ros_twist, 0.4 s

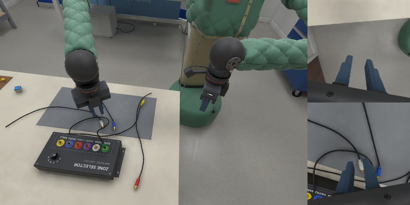R 703 -683 53, 0 0 -100, -43 90 0, 18. L 715 -295 107, 0 0 -100, -89 45 0, 26. Camera 1092 -520 556, -65 7 -75, 5 100 5

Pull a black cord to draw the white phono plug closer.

right_twist: {linear: {x: 0.035, y: 0.015, z: -0.081}, angular: {x: 0.00, y: 0.00, z: 0.00}}
right_gripper: {position: 0.018}
left_twist: {linear: {x: 0.000, y: -0.002, z: 0.000}, angular: {x: 0.00, y: 0.00, z: 0.00}}
left_gripper: {position: 0.026}
